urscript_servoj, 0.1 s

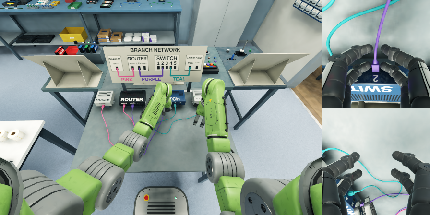R joints 3 -15 75 49 128 138 -36, 502 -221 123, 0 0 -100, -94 35 0, 56, tips 18 -36 147, 18 36 147, -18 36 147, -18 -36 146. L joints -23 28 16 54 145 101 80, 630 -20 47, 25 -3 -97, 4 100 -2, 13, tips 19 15 146, 18 -14 146, -18 -17 146, -18 16 146. Torso joints 794. Base. Head 0 54. Camera 106 -1 781, 59 0 -81, 0 -100 0
servoj([0.0568, -0.2668, 1.3039, 0.8544, 2.2266, 2.4128, -0.6217]) # right
rq_move(142) # right
set_thumb([0.018, -0.036, 0.147]) # right
set_index([0.018, 0.036, 0.147]) # right
set_middle([-0.018, 0.036, 0.147]) # right
set_ring([-0.018, -0.036, 0.146]) # right
servoj([-0.4074, 0.4884, 0.2770, 0.9405, 2.5271, 1.7560, 1.3984]) # left
rq_move(229) # left
set_thumb([0.019, 0.015, 0.146]) # left
set_index([0.018, -0.014, 0.146]) # left
set_middle([-0.018, -0.017, 0.146]) # left
set_ring([-0.018, 0.016, 0.146]) # left
set_torso([0.794])
set_base([0.000, 0.000, 0.0000])
set_head([-0.0014, 0.9425])

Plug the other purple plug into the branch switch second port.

servoj([0.0569, -0.2692, 1.3056, 0.8559, 2.2263, 2.4134, -0.6222]) # right
rq_move(135) # right
set_thumb([0.018, -0.038, 0.147]) # right
set_index([0.018, 0.038, 0.147]) # right
set_middle([-0.018, 0.038, 0.146]) # right
set_ring([-0.018, -0.038, 0.146]) # right
servoj([-0.4101, 0.4773, 0.2930, 0.9548, 2.5147, 1.7823, 1.3883]) # left
rq_move(202) # left
set_thumb([0.019, 0.021, 0.147]) # left
set_index([0.018, -0.021, 0.147]) # left
set_middle([-0.018, -0.022, 0.147]) # left
set_ring([-0.018, 0.022, 0.147]) # left
